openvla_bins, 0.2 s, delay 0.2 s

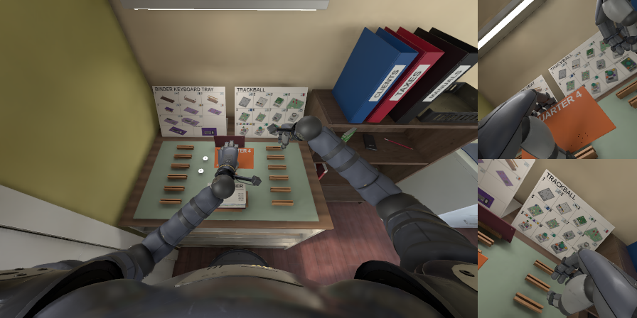R 185 -64 688, -4 58 82, 3 -82 58, 20, tips 15 29 124, 21 64 126, 4 65 125, -13 65 122, -28 67 109. L -17 -5 685, 6 8 100, -2 100 -8, 87, tips 15 5 124, 21 -97 126, 4 -96 125, -12 -96 121, -27 -93 108. Base. Head 0 54. Camera 716, 0 -58 -81

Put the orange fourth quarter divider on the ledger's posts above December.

134 133 129 136 130 127 52 128 128 128 128 128 128 128 128 128 128 128 128 128 128 128 120 146 124 101 124 128 190 128 128 128 128 128 128 128 128 128 128 128 128 128 128 128 128 128 128 128 128
